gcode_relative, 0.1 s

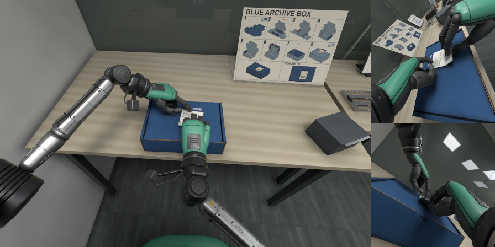R 469 -13 858, 78 -4 -62, 62 -2 78, 0, tips 15 41 124, 20 53 125, 4 52 125, -12 50 121, -27 50 109. L 539 52 835, 3 -13 -99, -31 94 -14, 0, tips 32 -78 94, 30 -113 120, 6 -40 64, -10 -38 59, -22 -37 54. Base. Head 0 45. Camera 130 1 1295, 62 0 -78, 0 -100 0

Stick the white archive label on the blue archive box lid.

T1 G91 G1 X0.5 Y0.2 Z0.8 A0.0 B0.0 C0.0 S0.5
T1 M100 (thumb) 0.0 -5.0 2.0
T1 M100 (index) 0.0 3.0 2.0
T1 M100 (middle) 0.0 1.0 1.0
